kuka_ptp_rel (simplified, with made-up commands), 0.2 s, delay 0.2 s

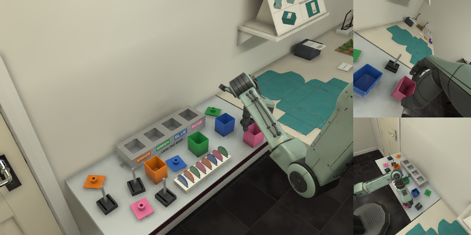R joints 20 5 107 -37 -101 67, 461 -263 104, 0 0 -100, -14 -99 0, 74, tips 20 9 149, 31 103 150, 8 103 150, -13 48 80. Torso joints 775. Base. Camera 34 570 843, 57 -54 -62, -71 -70 -4

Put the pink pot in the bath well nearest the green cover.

PTP_REL {A1 0.22, A2 -0.18, A3 -0.11, A4 0.09, A5 0.36, A6 0.02}
GRIP(74.6)
